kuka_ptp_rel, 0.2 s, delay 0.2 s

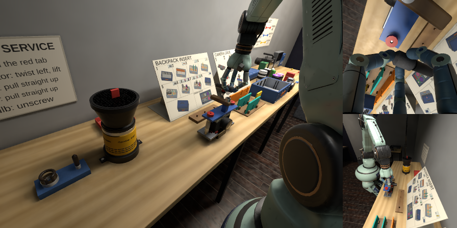R joints 49 21 98 8 56 -53, 323 -371 1015, 1 1 -100, 100 -1 1, 23, tips 0 -16 145, 18 10 146, -18 10 146. Torso joints 270. Base. Camera 35 284 1278, 59 -60 -53, -68 -73 7

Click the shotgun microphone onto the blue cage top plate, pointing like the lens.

PTP_REL {A1 0.03, A2 -5.45, A3 4.99, A4 -0.23, A5 0.58, A6 0.62}
GRIP(7.7)
